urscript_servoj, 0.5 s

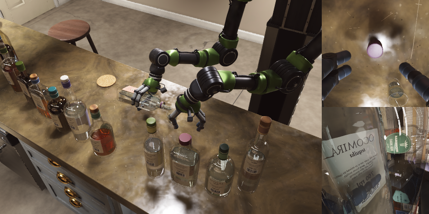R joints 35 2 107 18 -85 -28, 584 -443 62, 93 -3 -36, 35 -9 93, 23, tips 0 -19 141, 12 21 143, -12 22 143. L joints -35 38 74 16 -75 155, 609 -179 107, 1 0 -100, 50 -87 0, 69, tips 0 43 145, 12 -43 146, -12 -42 146. Torso joints 686. Camera 1288 189 959, -58 -42 -70, -55 83 -4
servoj([0.6053, 0.0301, 1.8706, 0.3104, -1.4853, -0.4896]) # right
rq_move(208) # right
set_thumb([0.000, -0.019, 0.141]) # right
set_index([0.012, 0.021, 0.143]) # right
set_middle([-0.012, 0.022, 0.143]) # right
servoj([-0.6040, 0.6696, 1.2880, 0.2852, -1.3152, 2.7124]) # left
rq_move(116) # left
set_thumb([0.000, 0.043, 0.145]) # left
set_index([0.012, -0.043, 0.146]) # left
set_middle([-0.012, -0.042, 0.146]) # left
set_torso([0.686])

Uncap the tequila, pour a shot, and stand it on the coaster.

servoj([0.6204, 0.0386, 1.8540, 0.3779, -1.5276, -0.4663]) # right
rq_move(238) # right
set_thumb([0.000, 0.006, 0.129]) # right
set_index([0.012, 0.001, 0.137]) # right
set_middle([-0.012, 0.001, 0.137]) # right
servoj([-0.6039, 0.6676, 1.2915, 0.2853, -1.3162, 2.7126]) # left
set_middle([-0.012, -0.043, 0.146]) # left
